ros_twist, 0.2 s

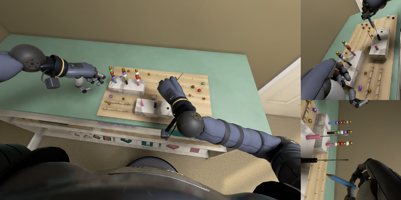R 449 -30 160, 76 -23 -61, 48 82 30, 0, tips 18 35 106, 19 55 108, 7 45 62, -10 43 55, -22 42 51. L 399 280 161, -5 -5 -100, -71 70 0, 10, tips 18 -29 106, 18 -65 108, 7 -44 74, -10 -40 66, -21 -39 60. Base. Head 8 60. Camera 116 10 609, 50 7 -86, 14 -99 0

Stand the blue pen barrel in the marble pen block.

right_twist: {linear: {x: -0.029, y: 0.004, z: 0.022}, angular: {x: -0.41, y: -0.39, z: 0.39}}
right_gripper: {position: 0.000}
right_thumb: {thumb_x: 0.000, thumb_y: 0.000, thumb_z: 0.000}
right_index: {index_x: 0.000, index_y: 0.000, index_z: 0.000}
right_middle: {middle_x: 0.000, middle_y: 0.000, middle_z: 0.000}
right_ring: {ring_x: 0.000, ring_y: 0.000, ring_z: 0.000}
right_little: {little_x: 0.000, little_y: 0.000, little_z: 0.000}
left_twist: {linear: {x: 0.000, y: 0.000, z: 0.000}, angular: {x: 0.00, y: 0.00, z: 0.00}}
left_gripper: {position: 0.010}
left_thumb: {thumb_x: 0.000, thumb_y: 0.000, thumb_z: 0.000}
left_index: {index_x: 0.000, index_y: 0.000, index_z: 0.000}
left_middle: {middle_x: 0.000, middle_y: 0.000, middle_z: 0.000}
left_ring: {ring_x: 0.000, ring_y: 0.000, ring_z: 0.000}
left_little: {little_x: 0.000, little_y: 0.000, little_z: 0.000}
cmd_vel: {linear: {x: 0.000, y: 0.000}, angular: {z: 0.00}}
head: {pan: 0.00, tilt: 0.00}
